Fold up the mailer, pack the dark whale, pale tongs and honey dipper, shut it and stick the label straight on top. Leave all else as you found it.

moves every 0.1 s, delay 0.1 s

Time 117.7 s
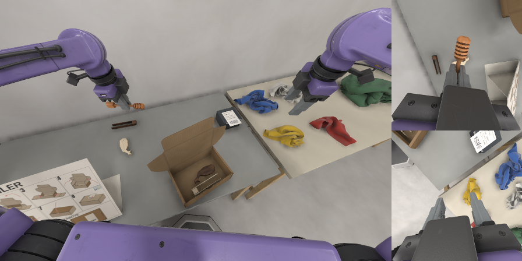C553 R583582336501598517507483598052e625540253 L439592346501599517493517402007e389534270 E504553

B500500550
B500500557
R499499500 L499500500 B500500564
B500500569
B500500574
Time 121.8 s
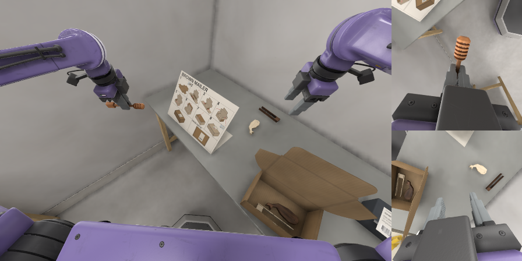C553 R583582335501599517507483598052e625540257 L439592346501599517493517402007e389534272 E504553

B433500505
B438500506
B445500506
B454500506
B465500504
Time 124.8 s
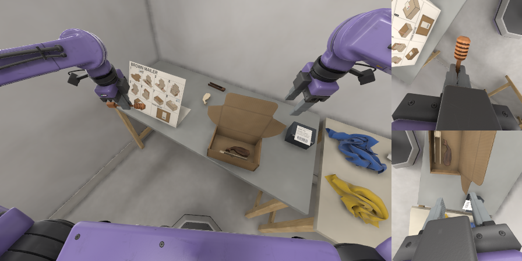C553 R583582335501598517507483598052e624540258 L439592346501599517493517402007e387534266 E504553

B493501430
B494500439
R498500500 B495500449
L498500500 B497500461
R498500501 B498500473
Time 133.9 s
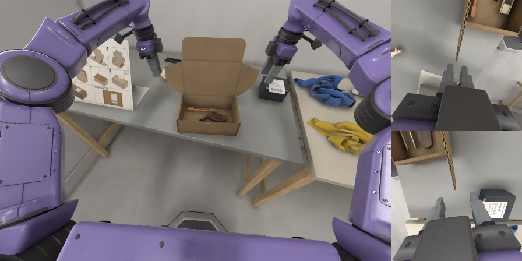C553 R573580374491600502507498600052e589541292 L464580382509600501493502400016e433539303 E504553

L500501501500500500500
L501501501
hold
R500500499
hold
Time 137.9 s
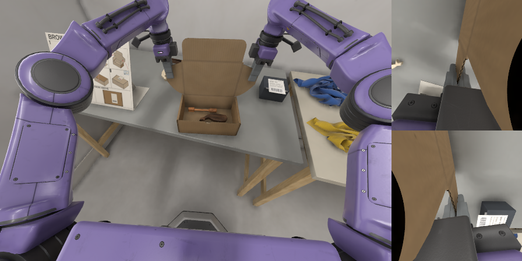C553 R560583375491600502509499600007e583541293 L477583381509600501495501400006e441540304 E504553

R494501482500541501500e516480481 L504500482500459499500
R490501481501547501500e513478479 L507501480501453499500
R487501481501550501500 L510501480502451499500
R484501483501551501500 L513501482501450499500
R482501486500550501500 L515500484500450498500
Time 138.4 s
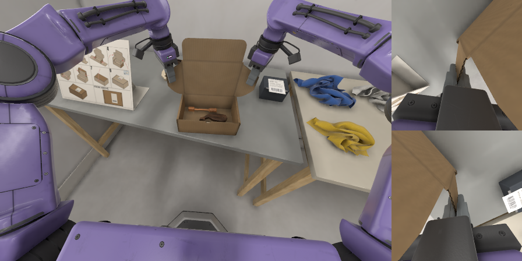C553 R557583368493599509566498575007e590532285 L479583374508599508554502416006e434529297 E504553

R481501490501548502500 L517501487501451498500
R481501492502546502500e481482490 L517501489502454498500
R483502493503540502500 L516501491503459498500
R485503494505534502500 L514502492505466497500
R489505493509525502500 L510504492509475497500e509484480
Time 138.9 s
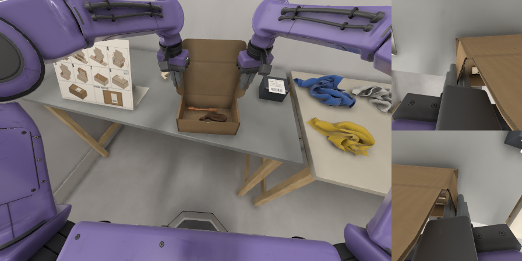C553 R549583363499599515599499511007e583522279 L487584368503599514597501474006e443520288 E504553

R492508490513517501500 L506507490514483497500
R496512487519509500500 L503511486520491497500
R498515484524504499500 L501515483525496498500
R499519482529501498500 L500519482529499498500
R498522482530500498500 L499521483530500498500
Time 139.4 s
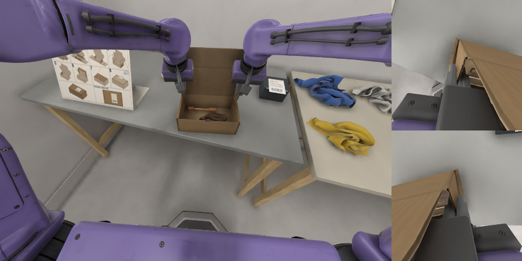C553 R545587359504593538599502486007e580513267 L490588363502593538600498500006e446511275 E504553

R498520486525500498500e447479462 L498518487525500498500e538490457
R500515490518500498500e450488474 L497514491519500499500e526496474
R501512495514500499500e468495487 L498512495514500499500e510499490
R502513496512501499500e481499495 L499512496512499499500e506500497
R502513495512501499500e492501501 L500512495512499499500e506501500
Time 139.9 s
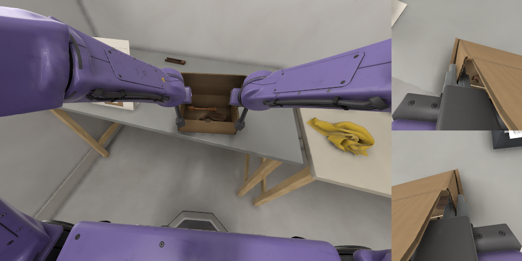C553 R545595354506573568599504487007e563505252 L489595358504573568600496498006e458506259 E504553

R502514495513501499500e505503509 L500512496513499499500e509503502
R501515496515500500500e523506521 L499514496515499498500e499504514
R499512499514500501500e530509525 L501512498514499497500e490504521
R499507501509500501500
hold
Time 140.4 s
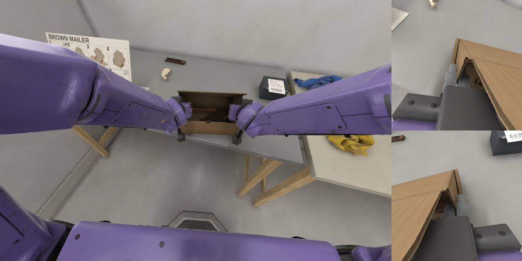C553 R545600351507557582599504489007e566506257 L488601356505557582600496497006e459507262 E504553

hold
L500499500500500499500
hold
hold
hold
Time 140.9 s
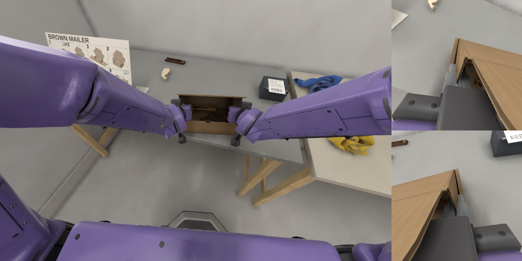C553 R545601352507555583599505489007e568507258 L489602356505555583600495497006e457507264 E504553

R500500500501501501530 L500499500501500499540
L500499500501500499540
L500500500500500500538
hold
hold
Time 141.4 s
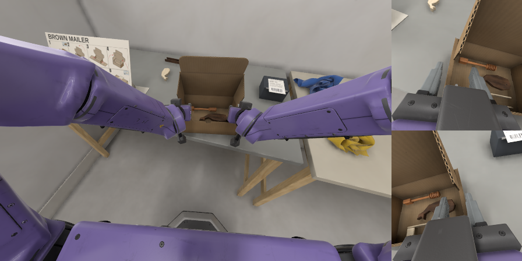C553 R545601352507555584599506488037e569507259 L489601356506554584600494497056e457507264 E504553

hold
L499494492e492496494
L497482476500501501500e469490484
R502502501501499499500 L494470469497504504500e435489485
R505506501504498496500e514507513 L488464480493511510500e415497493
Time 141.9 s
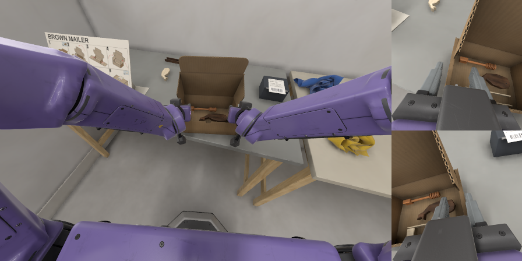C553 R545601351507555584599506488037e568507259 L488599353505555583600495497056e453506261 E504553

R508511503507496494500e521512522 L482464497489516515500e412507502
R508515504507496495500e524516526 L480466510487520518500e417519509
R506517504505497497500e521516524 L479465516485522520500e422531520
R502518501e519517522 L477464517484524522500e432540529
R500515499e514514518 L472460520482527525500e452539532
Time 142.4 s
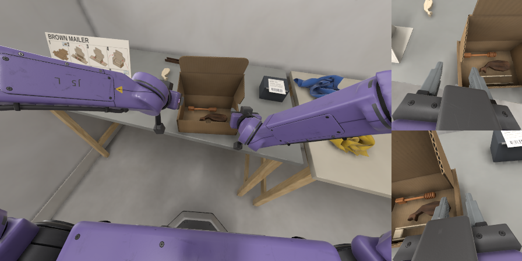C553 R547606353506547588600501493037e576512267 L482584350510568572595514473056e417510262 E504553

Re508509510 L470456524481531528500e479528531
L477453531481536530500e507515533
R501502500 L491453536484540529500e531507539
L507456542488542527500e550503542
L521461547492541523500
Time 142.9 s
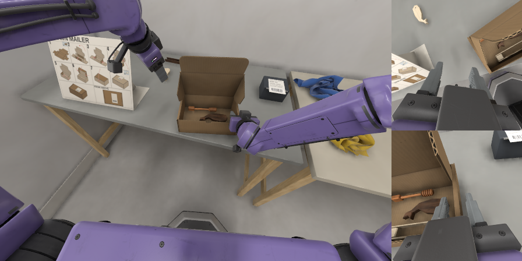C553 R548609353506547588600500493037e581516271 L471564362506589545559533427056e409522277 E504553

L534467545496539519500
L545474539497535516500
L554483526499526512500
L561494510500516507500
L564501498
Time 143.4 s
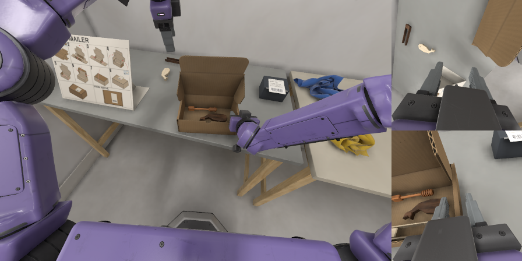C553 R548609353506547588600500493037e580515271 L485549379503594533500533406056e441527295 E504553

L565505491
L553505491
L532504494
hold
hold
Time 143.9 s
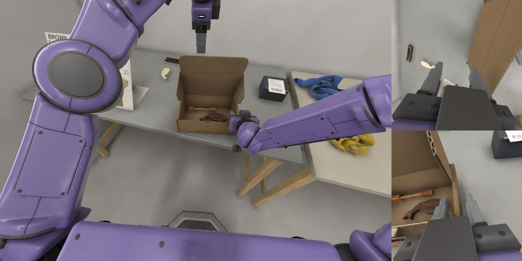C553 R547610353506547588600501493037e580516271 L509551377502594534493534406056e463533296 E504553

hold
hold
L501499500
R500501499500500500463 L501500498499500500524
L503507489495500501500
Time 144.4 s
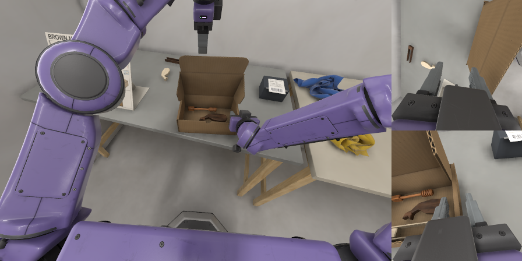C553 R547610353506547588600501493037e580516271 L509551377503594534494534406056e463533296 E504553

L506514479490500501500
L507519471488500501500
L506520468489500501500e481492501
R500501500 L505520468493500500500
L504520469
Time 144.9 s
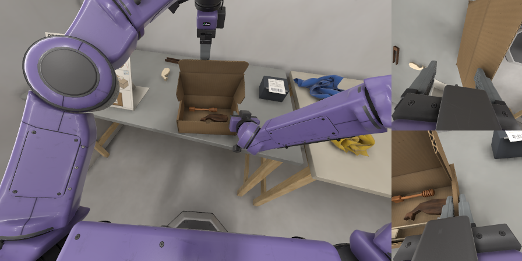C553 R548609353506547588600501493013e581516271 L511556369501597523493523403079e460531296 E504553

L503521470501500499500
R501501502499502499500 L501521472504500499500
L501522475507500499500
L501522479508500499500
R502502503 L500524484508500499500
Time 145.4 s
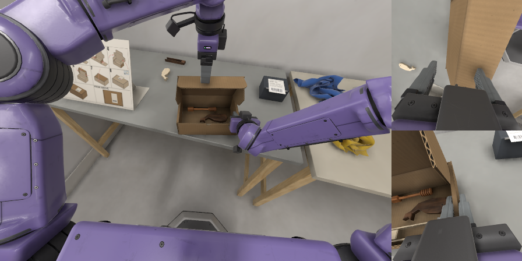C553 R547609352504546589600501495013e582516271 L511564356501597525493525403079e445523292 E504553

L500525489508500499500e481496496
L499528494507500499500
L500529497
L500529502501500500500
L500529506496500500500
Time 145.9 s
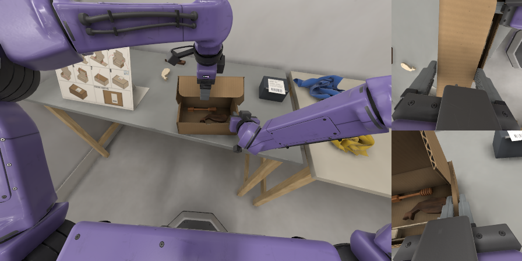C553 R547610353504548588600501495013e581516271 L511575351503593537494537407081e437521290 E504553

L501532508490501501500
L501533509485501502500
L500527505486501502500
L500521500490501502507
hold
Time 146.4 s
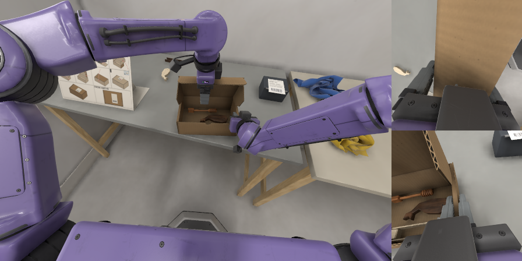C553 R547610352505548588600501494013e581516271 L512583355503595531494531405083e439525294 E504553

hold
L500514496493501502500
hold
hold
L499504501498500501497
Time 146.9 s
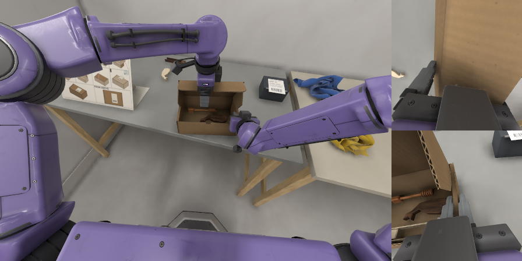C553 R547610353505548588600501494013e581516271 L512585354502597526493526404081e440527295 E504553

hold
hold
L499504501498500501496
L499504501498500501490
L499505501
L499507500496500501490
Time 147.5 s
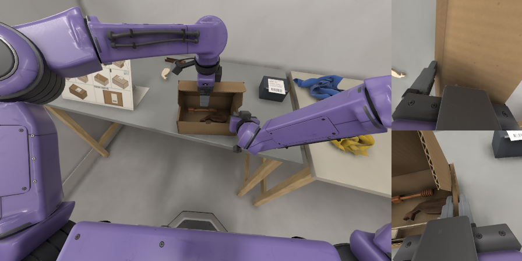C553 R547610353505547588600501494013e581516271 L512585355502596528493528404077e440526295 E504553

L499508500496500501490
L499508499495500501490
L499508499495500501490
L499508499494500501490
hold
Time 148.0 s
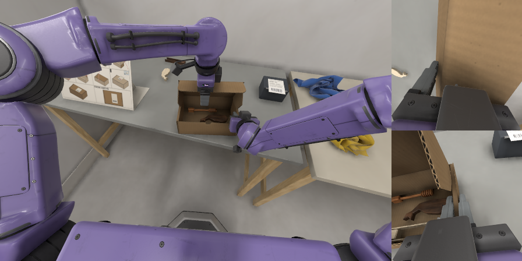C553 R547610353505547588600501494013e581516272 L512586355503596529494529405073e440526295 E504553

hold
L498507494493501502521
L498504490
L498492490e499500500
L499476491e499495496
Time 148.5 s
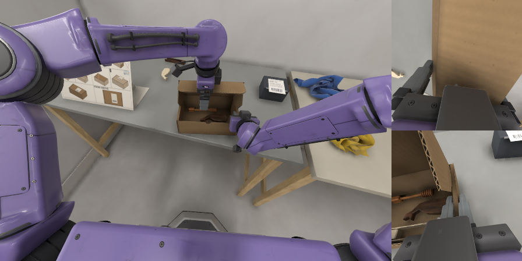C553 R547610353505547588600501494013e580516271 L511587353502597526493526404094e440526294 E504553

L499464490e499491492
L499459489e501488488
L499457489e502487487
L500458490e503488487
L500471493
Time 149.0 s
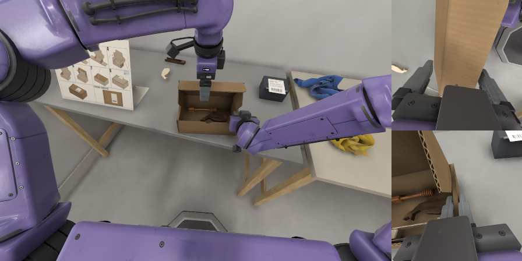C553 R547610353506547588600501493013e580516271 L511570349502597524492524403094e439523291 E504553

L500486496500499500500
hold
hold
hold
hold
L501501511504500500460
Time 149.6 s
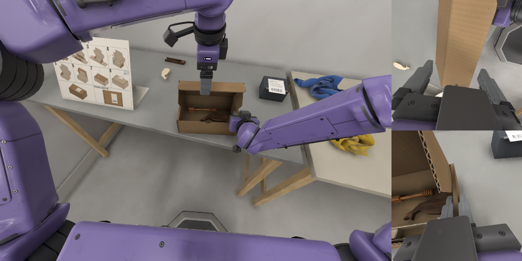C553 R548610353506547588600500493013e580516271 L511565347502597524493524403094e440520289 E504553

L501504519508499499460
L501510519509499499476
L501516510507499499500
L500518499504500500500
L499519492
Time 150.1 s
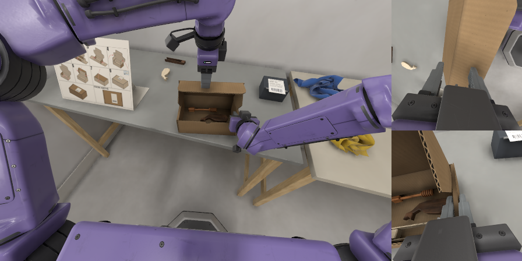C553 R548610353506547588600500493013e580516271 L511568353502595533494533406052e440521289 E504553

L499519490502500500500
L499521491503500500500e491501500
L500523494
L500524497500500500500
L500523503496500500500
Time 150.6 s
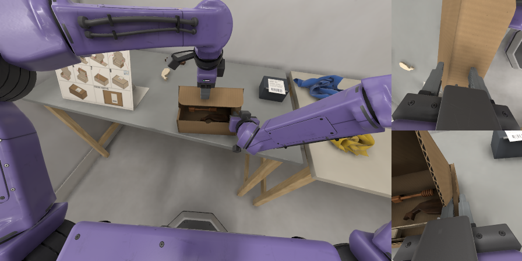C553 R548610353506547588600500493013e580516272 L511577349502593536494536407052e437521289 E504553

L500522509493500500500
L500522513491500501500
L500521514491500501500
L500515510493500501500
hold
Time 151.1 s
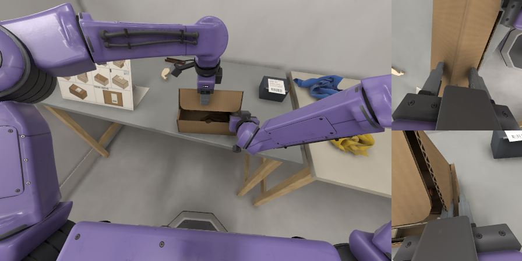C553 R548610353506547588600500493013e580516272 L511585352502596527494527404053e439525294 E504553

L500507504
L500506502499500500497
L500505502499500500496
L500505501500500500509
L500505500499500500500
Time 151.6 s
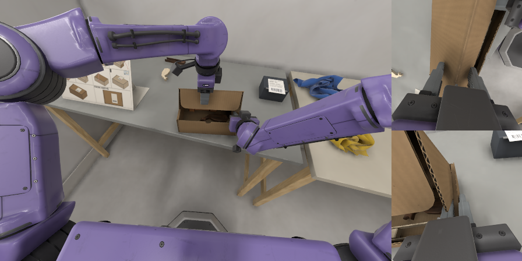C553 R548610353506547588600500493013e580516272 L512586354502597525494525403050e440527295 E504553

L500504501
hold
hold
R500500501500500500517
hold
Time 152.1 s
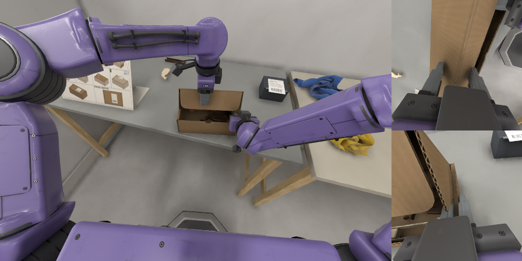C553 R548610353506547588600500493013e580516272 L512587354502597525494525403052e440527295 E504553

R499500501
hold
R500499498
R499490486495500500500e518495484
R498479472490500501500e534492468
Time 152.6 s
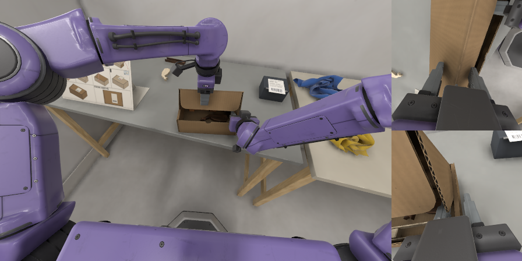C553 R548610353506547588600500493030e580515272 L512587353501597525494525403052e440527295 E504553

R497471462487500501500e545493457
R500470461485499500500e549499455 L500502500
R514471472483493493500e560514458
R531473487481486487500e570531464 L500502500501500500500
R547476501481479480500e573548474 L500508497507499500500
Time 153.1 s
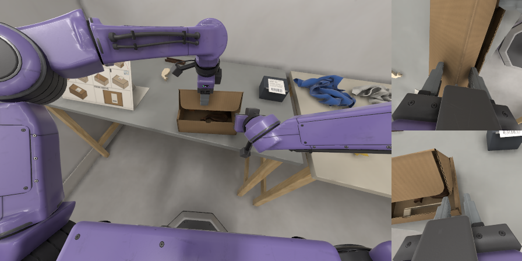C553 R548598339506563578600497495030e599514255 L512587353502597525494525403053e440527295 E504553

R556479510482475476500e565557485 L500515493515499499500
R561484520488475471500e550558496 L499521490520500499500e488487487
R562489529496476467500e536552503 L499522489520501498500
R559496539503477464500e521538508 L499521489514501499500
R554502547506477463500e511525511 L499519489505501499500
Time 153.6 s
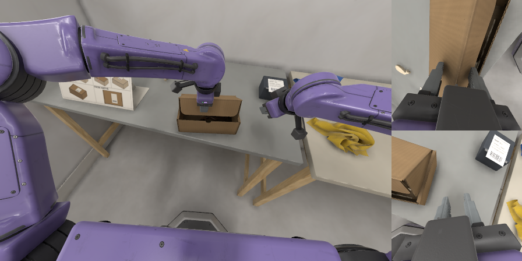C553 R571589343508576565587464532030e625537248 L511593351503589545494545411053e436523291 E504553

R548507553508477462500 L499514488492501501500
R541510553508479464500 L500508489482501501500
R527508538506485474500 L500503493483501501500
R513505519
hold
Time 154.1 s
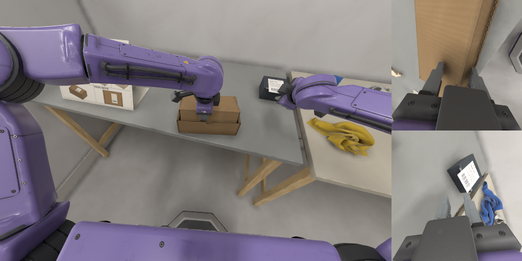C553 R591592364521561576543424549030e627544254 L511598346503593537493537407052e436524292 E504553

R501499500
L500501499499500500500
hold
hold
L500500500500500500500
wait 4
L501500500
hold
L501500500499500501500
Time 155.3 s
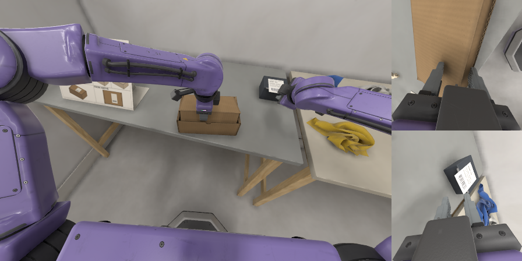C553 R592592365522559577540422549030e627545255 L511598345503594535493535406052e436524293 E504553

hold
hold
hold
hold
R511505521503492487526 L500505498495500500532
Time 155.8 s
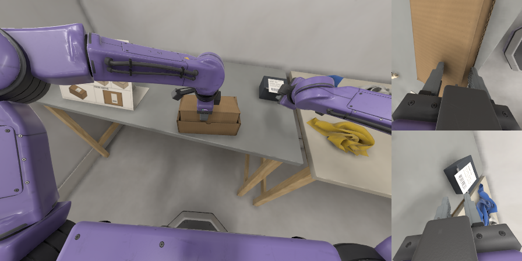C553 R592592365522559577540422549030e627544255 L511598345502594534493534406051e437525293 E504553

R520509538505486476500 L500509497491500500500
R519510536504487477500 L500514496490500500500
R510506520 L500516497492500501500
R503500504501497496500 L499517495494500501500
R500498499501499499500 L499516496
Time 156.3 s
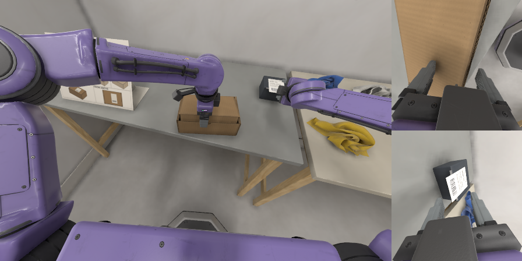C553 R598595376524551583514414549056e625545260 L511603344502597524493524403084e437527295 E504553

L499515498497500500500
L500514499
L500511500
L500508500
L500506500
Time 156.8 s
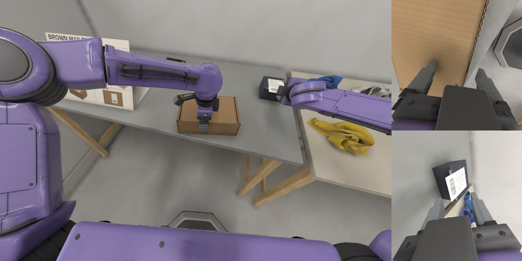C553 R598594376523550583513413548056e625545260 L511608343502598521493521403084e438529297 E504553

L500503500
L500487500e497498498
L499468501e494494494
L494450506499499496500e485491491
R500499499 L486445513499499493500e477493491
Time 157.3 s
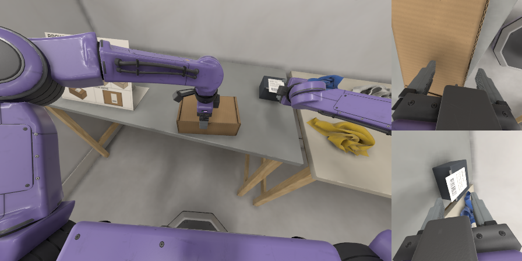C553 R598595376523550583513414548056e625545259 L511602343502598521492521402083e438528296 E504553

L474453526499499490500e468501496
L465465538499500490500
L458476546499500491500
L458481545500500492500
R500500500 L470488531
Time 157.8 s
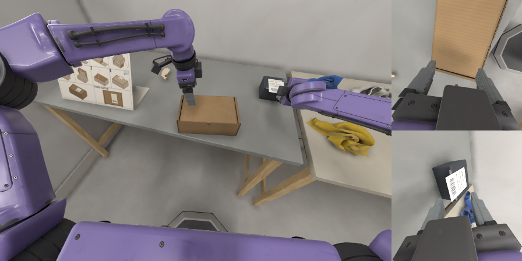C553 R598595376523550583513413548056e625545259 L498584357515597519496520402083e425529295 E504553

hold
L497499503
hold
hold
R505509512 L500500500500500500460
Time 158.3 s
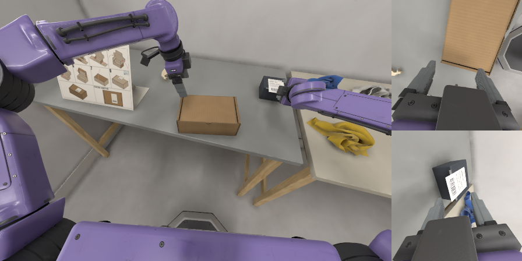C553 R598595376523550583513413548056e625545260 L492582363518596520497521402083e421532295 E504553

R510518524 L500500500500501500460
R513523530 L500500500500501500460
R510521528 L500501500500500500460
R507515522 L500500500500500500460
R505511518 L500499499500500500488
